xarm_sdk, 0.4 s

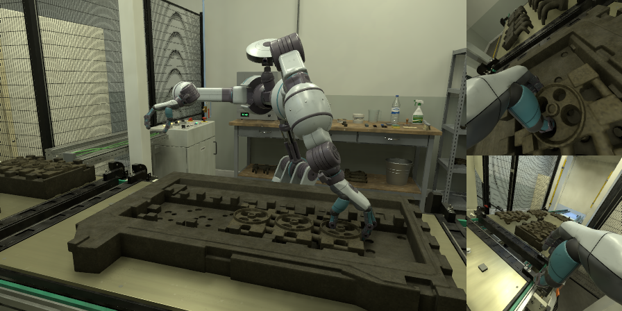R 707 -90 1160, 35 13 -93, 87 -41 27, 65, tips 22 15 153, 29 101 154, 5 101 155. L 343 891 934, 8 -7 -99, 77 -63 11, 64, tips 21 -15 153, 30 -98 154, 6 -101 154. Camera 1097 1595 1411, -43 -87 -23, -90 44 0
right.set_servo_cartesian([707.2, -89.7, 1159.8, 163.9, -14.9, 68.9])
right.set_gripper_position(465)
right.move_thumb(21.6, 15.2, 153.1)
right.move_index(29.5, 100.8, 154.5)
right.move_middle(5.5, 100.7, 154.6)
left.set_servo_cartesian([342.9, 891.1, 934.4, 173.8, 0.1, 50.6])
left.set_gripper_position(457)
left.move_thumb(21.3, -14.8, 153.2)
left.move_index(29.9, -97.9, 154.4)
left.move_middle(5.9, -100.6, 154.3)

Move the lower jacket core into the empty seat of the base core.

right.set_servo_cartesian([707.4, -89.6, 1159.7, 163.9, -14.9, 68.9])
right.move_thumb(22.5, 15.9, 153.0)
right.move_index(29.5, 101.2, 154.5)
right.move_middle(5.5, 101.0, 154.6)
left.set_servo_cartesian([341.3, 893.5, 943.8, 173.6, 0.1, 50.6])
left.set_gripper_position(350)
left.move_thumb(23.2, -40.3, 149.3)
left.move_index(29.7, -80.5, 151.5)
left.move_middle(5.9, -90.1, 152.4)
